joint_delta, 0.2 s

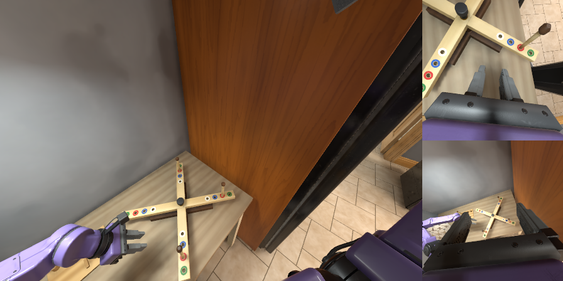R joints -20 123 -84 81 75 130 -22, 343 -275 1607, 67 42 -61, 43 -89 -15, 94. L joints 110 78 47 135 81 47 -42, 365 162 970, 10 -53 -84, -98 -20 1, 31. Torso joints 838. Base. Camera 131 -26 1565, 74 -24 -63, -31 -95 0

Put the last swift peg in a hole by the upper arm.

L504553487509415490627500 B500500500
